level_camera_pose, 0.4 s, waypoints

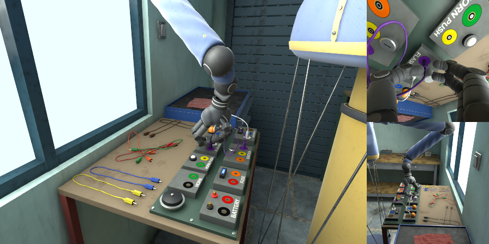R 105 388 782, -13 95 27, -96 -5 -28, 17, tips 0 -20 157, 15 20 160, -15 19 160. Base. Camera 453, 0 36 93, 100 -1 0
R526597446487595527404495472017t500500500i500500500m500500500 B500500500

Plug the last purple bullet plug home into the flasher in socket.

R526599446487596527404495472019t500498503
